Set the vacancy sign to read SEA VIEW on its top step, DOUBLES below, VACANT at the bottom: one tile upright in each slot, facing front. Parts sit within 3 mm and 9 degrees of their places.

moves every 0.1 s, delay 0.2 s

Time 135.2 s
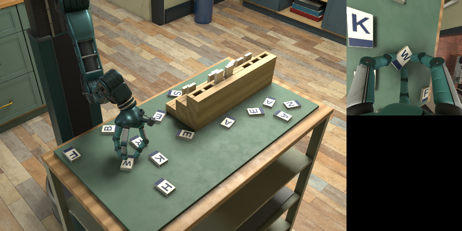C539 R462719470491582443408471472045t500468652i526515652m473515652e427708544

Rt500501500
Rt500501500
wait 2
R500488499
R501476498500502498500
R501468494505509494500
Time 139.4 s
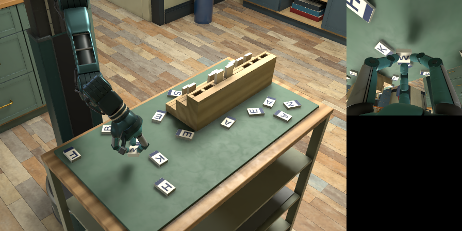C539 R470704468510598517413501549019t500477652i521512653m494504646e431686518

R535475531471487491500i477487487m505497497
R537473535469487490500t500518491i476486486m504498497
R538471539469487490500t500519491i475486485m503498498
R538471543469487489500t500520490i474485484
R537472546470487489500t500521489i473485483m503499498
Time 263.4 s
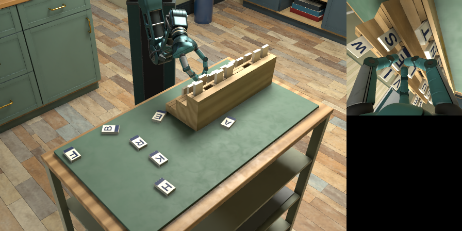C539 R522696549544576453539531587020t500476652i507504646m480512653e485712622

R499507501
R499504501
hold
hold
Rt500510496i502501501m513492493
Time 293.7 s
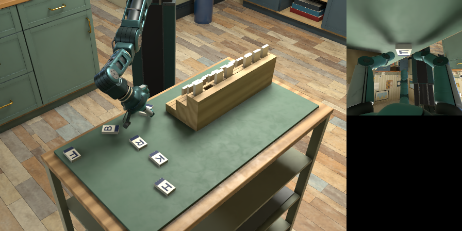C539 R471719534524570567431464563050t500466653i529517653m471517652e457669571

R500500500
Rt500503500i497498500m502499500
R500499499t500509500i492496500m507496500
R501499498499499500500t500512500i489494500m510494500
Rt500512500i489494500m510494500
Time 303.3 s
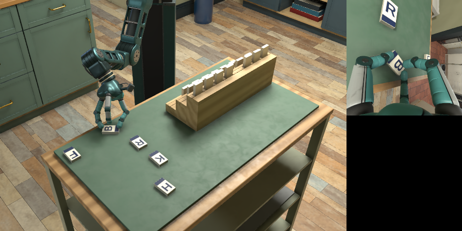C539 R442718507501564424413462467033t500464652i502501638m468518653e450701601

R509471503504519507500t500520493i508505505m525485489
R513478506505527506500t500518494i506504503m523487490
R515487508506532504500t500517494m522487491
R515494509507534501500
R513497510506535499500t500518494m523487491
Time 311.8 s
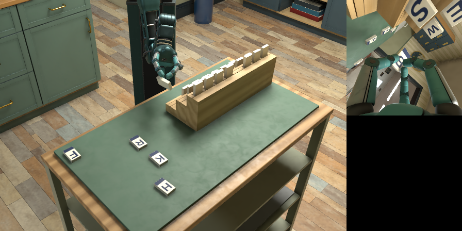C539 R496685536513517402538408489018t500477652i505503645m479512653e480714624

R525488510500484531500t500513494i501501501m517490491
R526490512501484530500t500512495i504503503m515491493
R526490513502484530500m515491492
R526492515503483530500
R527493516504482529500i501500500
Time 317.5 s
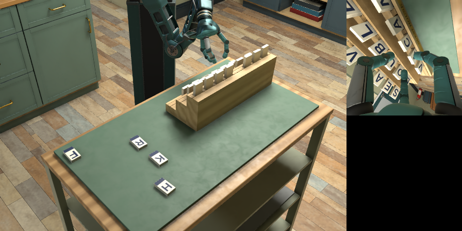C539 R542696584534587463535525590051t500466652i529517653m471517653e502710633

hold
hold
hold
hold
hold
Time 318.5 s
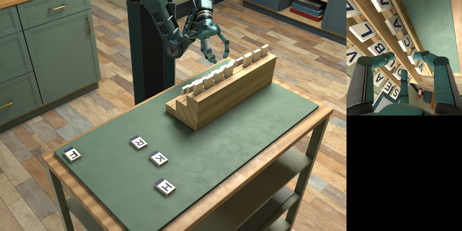C539 R542696584534587463535525590051t500466652i529517653m471517653e502710633

done
